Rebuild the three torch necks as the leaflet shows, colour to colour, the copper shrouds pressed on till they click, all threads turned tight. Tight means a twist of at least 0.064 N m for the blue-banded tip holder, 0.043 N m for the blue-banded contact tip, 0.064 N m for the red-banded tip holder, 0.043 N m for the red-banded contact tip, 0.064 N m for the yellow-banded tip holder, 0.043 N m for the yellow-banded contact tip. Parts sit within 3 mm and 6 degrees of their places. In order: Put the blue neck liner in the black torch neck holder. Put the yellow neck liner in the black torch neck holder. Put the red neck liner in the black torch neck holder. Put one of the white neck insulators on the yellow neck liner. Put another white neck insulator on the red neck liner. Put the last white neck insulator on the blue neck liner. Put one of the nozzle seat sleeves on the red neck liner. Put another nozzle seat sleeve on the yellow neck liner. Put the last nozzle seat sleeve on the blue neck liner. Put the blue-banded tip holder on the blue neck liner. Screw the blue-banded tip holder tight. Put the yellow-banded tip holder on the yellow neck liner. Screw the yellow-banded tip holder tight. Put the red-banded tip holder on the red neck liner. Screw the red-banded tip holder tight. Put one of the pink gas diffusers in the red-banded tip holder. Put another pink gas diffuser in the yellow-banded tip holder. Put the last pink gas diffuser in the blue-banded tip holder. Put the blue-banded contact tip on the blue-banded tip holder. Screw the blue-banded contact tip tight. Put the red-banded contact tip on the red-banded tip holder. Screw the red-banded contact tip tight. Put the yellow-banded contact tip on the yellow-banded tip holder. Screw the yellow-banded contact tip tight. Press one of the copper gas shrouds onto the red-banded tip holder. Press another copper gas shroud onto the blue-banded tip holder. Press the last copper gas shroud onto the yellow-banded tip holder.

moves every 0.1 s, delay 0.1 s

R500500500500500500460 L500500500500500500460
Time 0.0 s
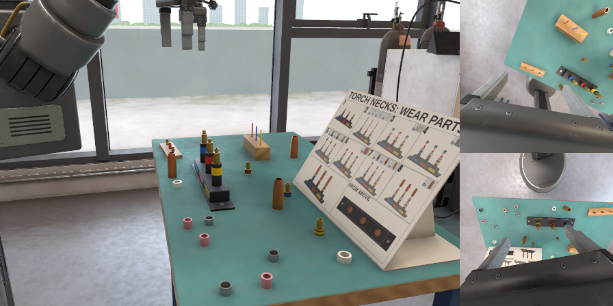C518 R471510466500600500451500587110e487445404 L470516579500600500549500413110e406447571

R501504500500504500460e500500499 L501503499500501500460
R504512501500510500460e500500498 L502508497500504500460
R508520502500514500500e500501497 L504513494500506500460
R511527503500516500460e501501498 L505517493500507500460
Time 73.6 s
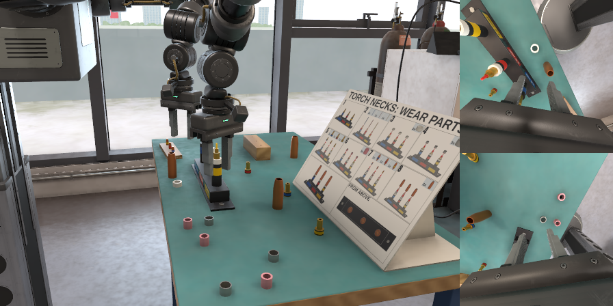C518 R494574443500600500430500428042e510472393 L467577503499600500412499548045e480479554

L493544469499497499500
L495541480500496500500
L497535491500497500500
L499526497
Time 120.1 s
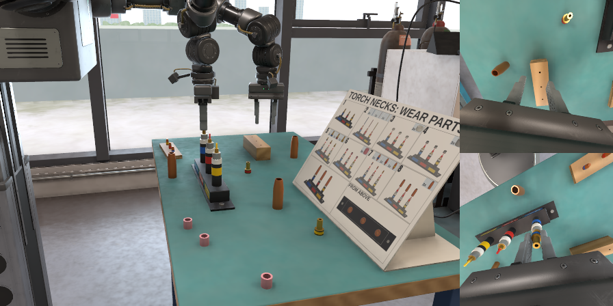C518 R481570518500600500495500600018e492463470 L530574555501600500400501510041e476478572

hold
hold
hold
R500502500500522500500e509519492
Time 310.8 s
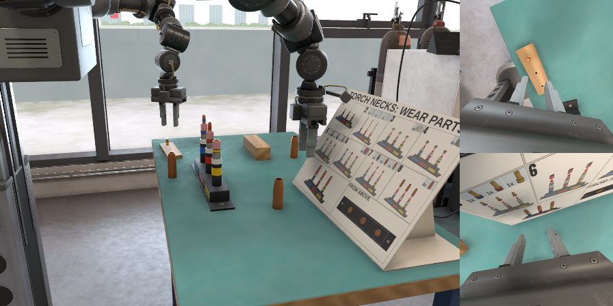C518 R549574477500600500515500401046e510476436 L447583574500600500597500477034e430483624

L490524520500485500500
L495519510500490500500
L498513504
L500506500
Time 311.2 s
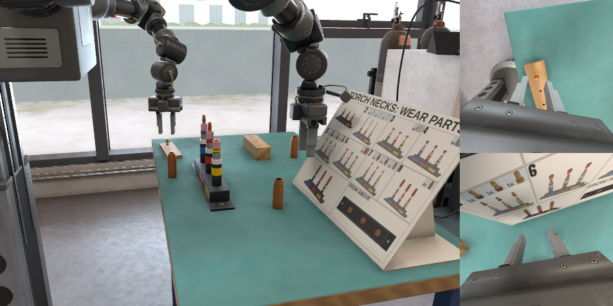C518 R549574477500600500515500401046e510476436 L444591580500600500600500491034e424488627

hold
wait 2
L500500500
hold
hold
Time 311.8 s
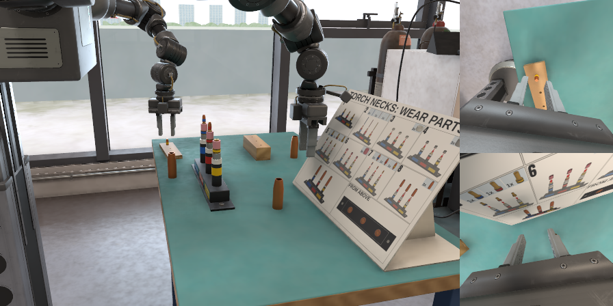C518 R549574477500600500515500401046e510476437 L444591580500600500600500491034e424488627

L500506499
L500513499
L500518499e496519500
L501517500e495518500
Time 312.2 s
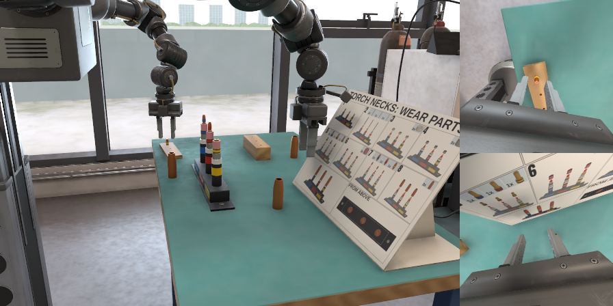C518 R549574477500600500515500401046e510476437 L444596579500600500600500491034e424492626

L500513501e497511500
L500508500
hold
hold
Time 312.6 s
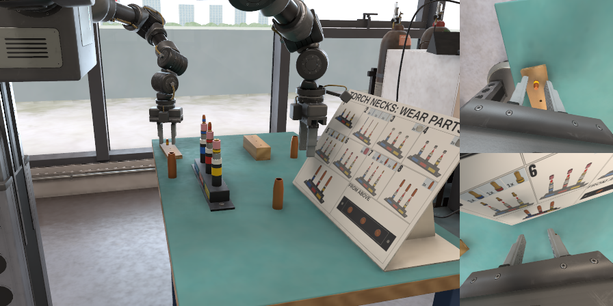C518 R549574477500600500515500401046e510476437 L444600580500600500600500491034e424495626

hold
hold
hold
L500500500500500500473
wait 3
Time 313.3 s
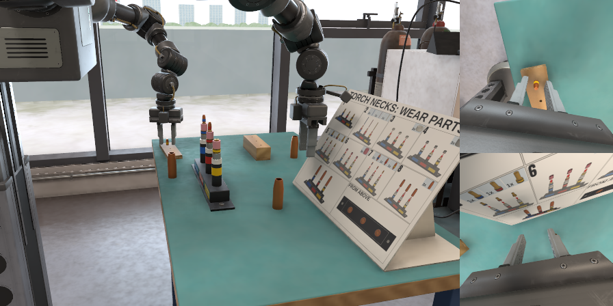C518 R549574477500600500515500401046e510476437 L444600580500600500600500491021e423495626

hold
hold
L499497500
L499492500
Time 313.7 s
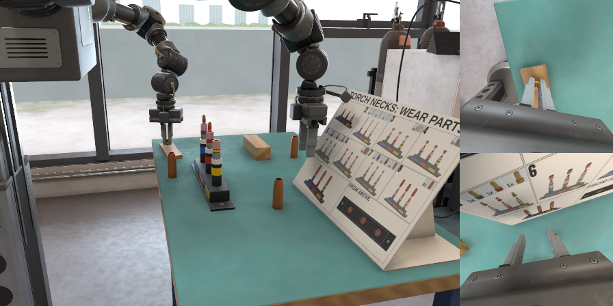C518 R549574477500600500515500401046e510476437 L444599580500600500600500491009e423495626

L502485496500497499500
L505478490500492499500
L509473481500487500500
L513470471500483501500
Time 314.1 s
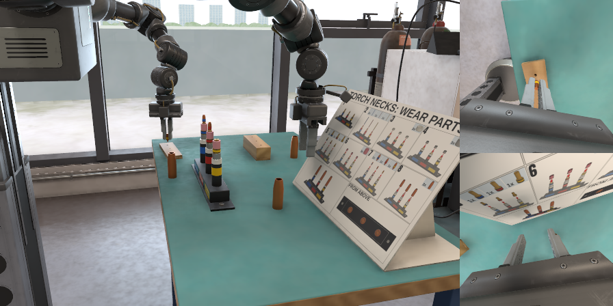C518 R549574477500600500515500401046e510476437 L446591576501600500600499501009e426491625

L517469462500482501500
L519468457500482500500e552480469
L520469456500482500500e552477465
L520469456500482500500e549475462
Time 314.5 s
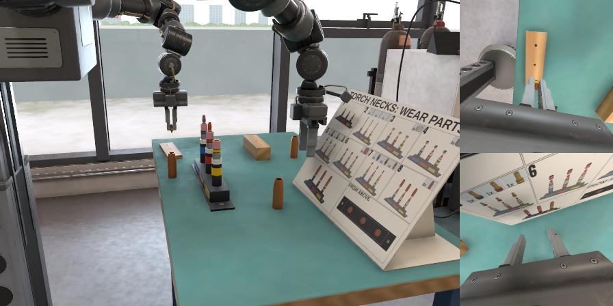C518 R549574477500600500515500401046e510476437 L453579560500600500597500525009e445484615

L520470455500481500500e546476457
L519471455500481500500e541473456
L520472454500481500500e538465452
L521473455500482501500e532462451
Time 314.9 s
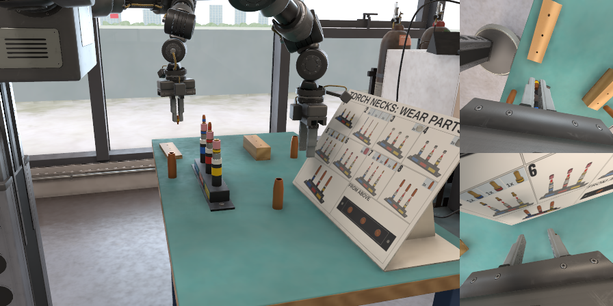C518 R549574477500600500515500401046e510476437 L461568543501600500587499549009e462472597

L521475454500482501500e526468453
L520476453500482500500e522476454
L520477452500482500500e519481455
L522479452500482500500e516482455
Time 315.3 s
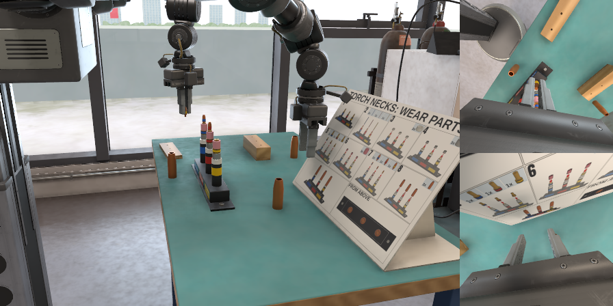C518 R549574477500600500515500401046e510476437 L469558524500600501573500568009e472462578

L523482451499482500500
L522484450499482500500
L523487449500482499500
L523491449500482499500
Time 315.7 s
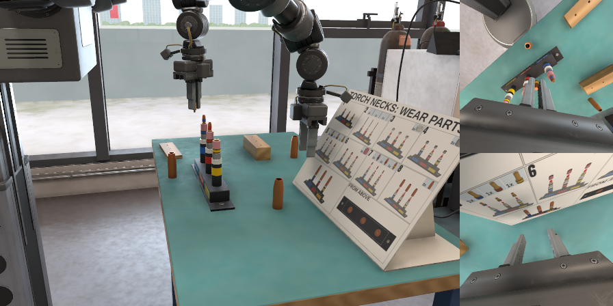C518 R549574477500600500515500401046e510476437 L478551505500600500554500584009e477457560

L523495448500482500500
L523500449500482500500
L522506451500482500500
L520511457500482499500
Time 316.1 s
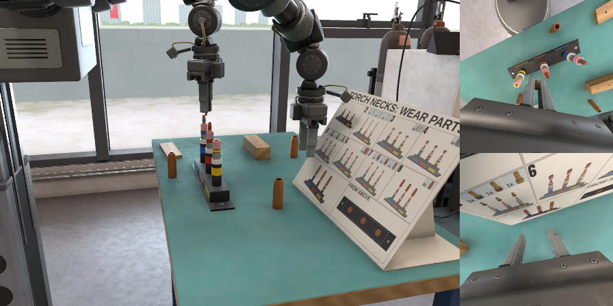C518 R549574477500600500515500401046e510476437 L488551485499600501531500595009e479460540

L516515466499482499500
L511519478499484499500
L506519489500489499500
L502515496500494499500
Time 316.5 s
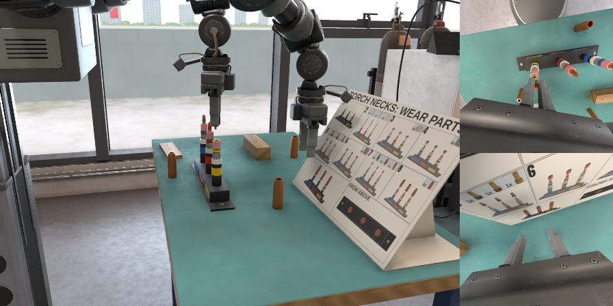C518 R549574477500600500515500401046e510476436 L492558474499600501510500599009e480467529

L501509499500487499500e501506499
L500504500499468500500e500499500
L500501500500451500500e500500500
L499500500500444500500e500500501
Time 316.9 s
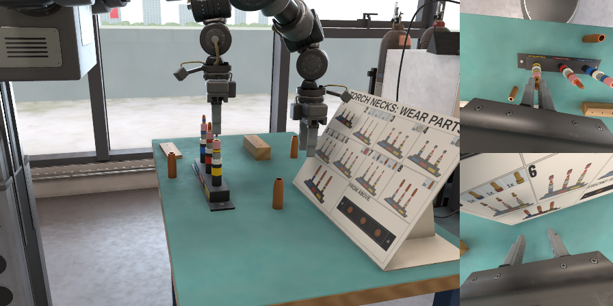C518 R549574477500600500515500401046e510476437 L493560474500600500472500596009e480468529

L499500500500443500500e500501500
L500499501500443500500e500498501
L500499500500443500500e500500500
L500500500500443500500e500498500
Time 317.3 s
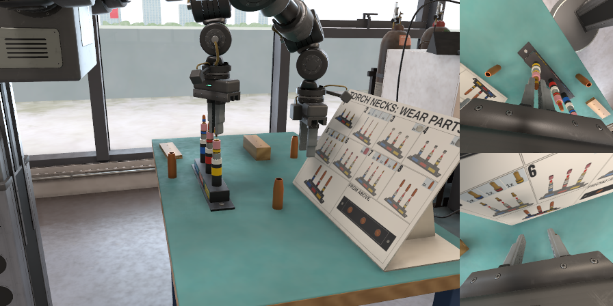C518 R549574477500600500515500401046e510476437 L493560474500600500413500549009e480468529

L499500500500443500500e500500500
L500500500500443500500e500500500
L500500500500443500500e500501500
L500500500500443500500e500500500
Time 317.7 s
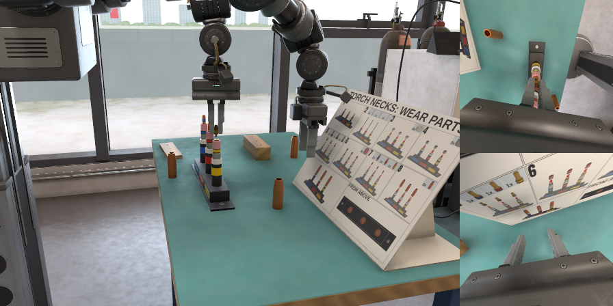C518 R549574477500600500515500401046e510476437 L493560474500600500403500474009e480468529

L500499500500443500500e500499501
L499499500500443500500
L500500500500455500500
L500501500500475500500
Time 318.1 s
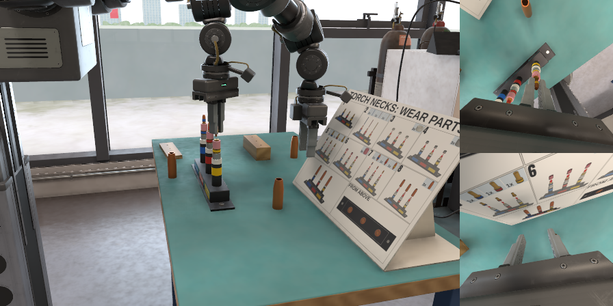C518 R549574477500600500515500401046e510476437 L493560474500600500445500416009e480470530

hold
hold
hold
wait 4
L500500501
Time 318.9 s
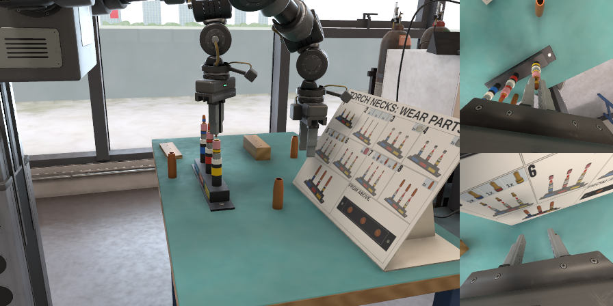C518 R549574477500600500515500401046e510476437 L493560474500600500451500413009e480471530

L500503501
L500506501
L500507500
L500506500
hold
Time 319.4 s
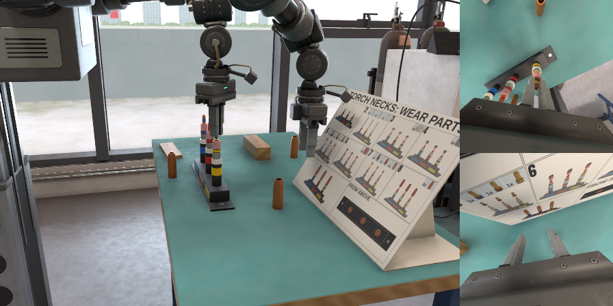C518 R549574477500600500515500401046e510476437 L493562474500600500451500413009e481472530

hold
hold
L499501500500522500500e499492497
L499501500500544500500
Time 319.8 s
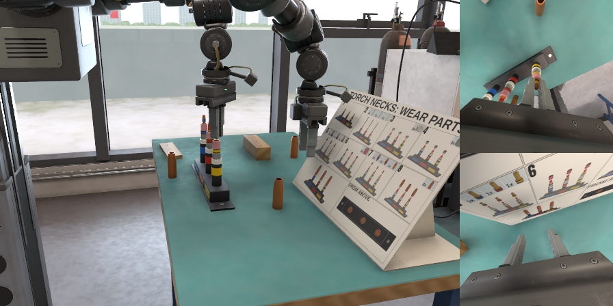C518 R549574477500600500515500401046e510476437 L493563474500600500444500417009e481471530

L499501500500556500500
L499501500500558500500e497484493
L500501501500559500500
L500501501501559500500
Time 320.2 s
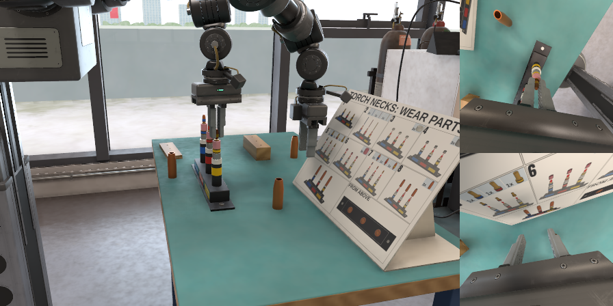C518 R549574477500600500515500401046e510476437 L493563474500600499402500480009e480465527

L500501501501559500500
L500501501500558500500
L500501501500558500500e498493496
L500501501500558500500e500501499
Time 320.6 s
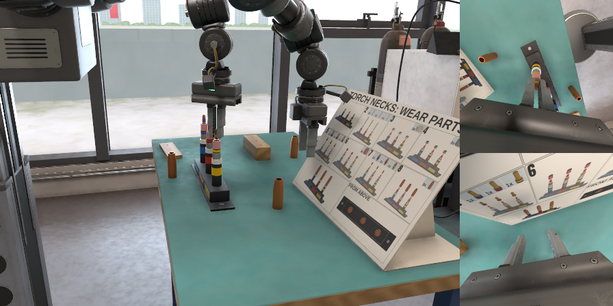C518 R549574477500600500515500401046e510476437 L493563474500600500417500556009e478461525

L500501501500558500500e501504501
L500501500500558500500e501503502
L500501500500559499500
L500501500500558499500e500500499
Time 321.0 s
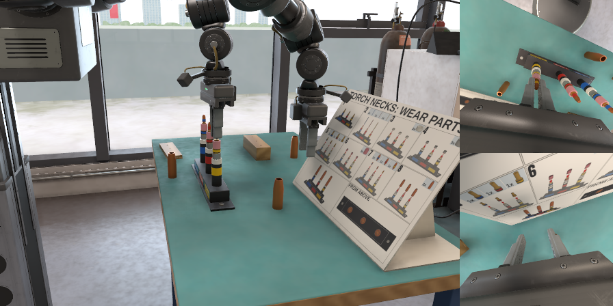C518 R549574477500600500515500401046e510476437 L493563474500600500482500598009e478461525

L500501500500558500500e501504501
L500501500500558500500
L500501500500559500500e500501499
L500501500500558500500
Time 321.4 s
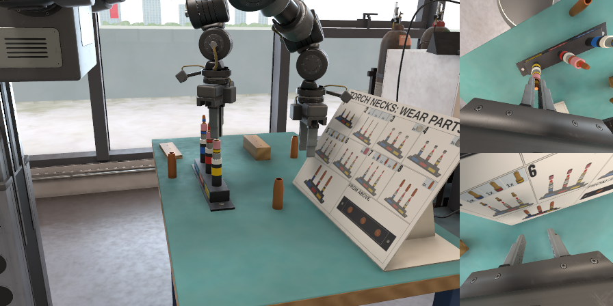C518 R549574477500600500515500401046e510476437 L493563474500600500558500582009e478461525

L500501500500558500500e501504501
L500501500500558500500e501504502
L500501500500558500500e501504502
L500501500500558500500
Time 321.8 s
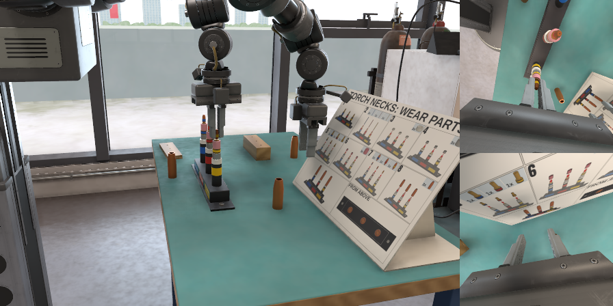C518 R549574477500600500515500401046e510476437 L493563475500600500600500507009e479461525

L500501500500558500500e500500499
L500501500500559500500e501504501
L500501500500558500500e501504501
L500501500500558500500
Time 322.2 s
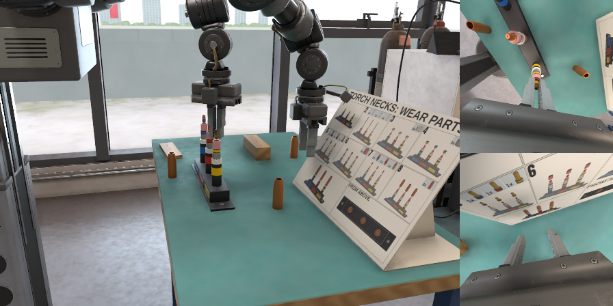C518 R549574477500600500515500401046e510476437 L493563474500600500581500441009e479461525

L500501500500558500500
L499502500500555500500
L499501500500536500500
L499501500500516500500
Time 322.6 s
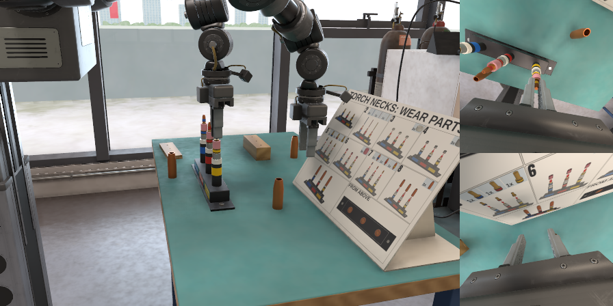C518 R549574477500600500515500401046e510476437 L493563474500600500525500403009e477457523

hold
hold
hold
L499501500500499500509
hold
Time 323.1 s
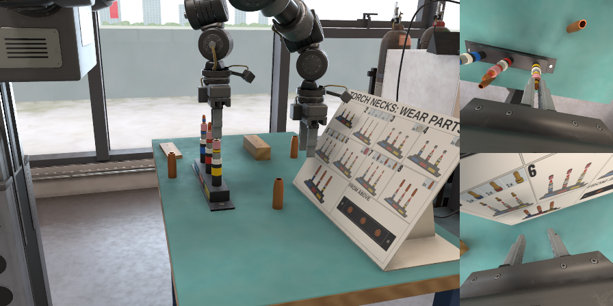C518 R549574477500600500515500401046e510476437 L493563474500600500521500402009e477457523

hold
L500501500
L500500500500487500500
L500500500500466500500
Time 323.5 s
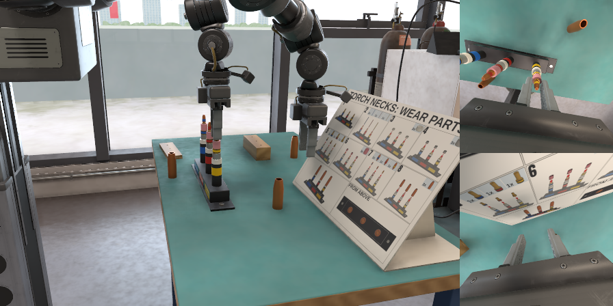C518 R549574477500600500515500401046e510476437 L493563475500600500526500404018e477457523

L500500499500448500500
L500500500500441500500
L500499500500440500500
L500500501500440500500
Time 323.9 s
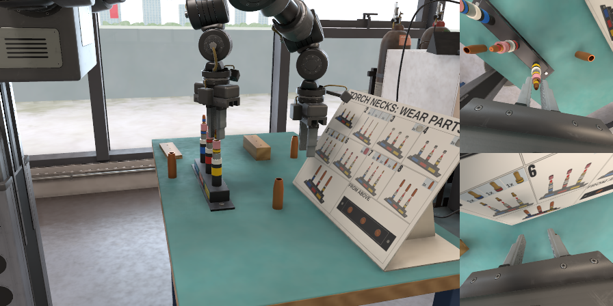C518 R549574477500600500515500401046e510476437 L493563474500600500585500448018e479463526

L500500500500441500500
L500500500500441500500
L500500500500441500500
L499500500500441500500
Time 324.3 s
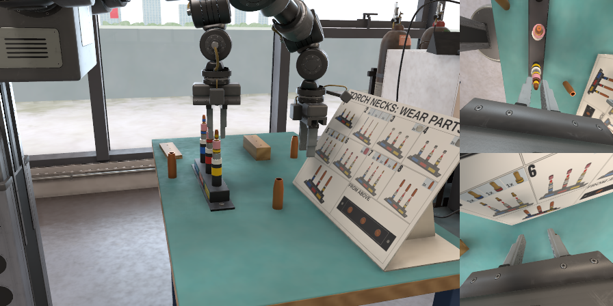C518 R549574477500600500515500401046e510476437 L493563474500600500597500525018e480469529

L499500500500440500500e500502500
L499500500500440500500
L500499500500440500500e500498500
L500500500500441500500e500501499
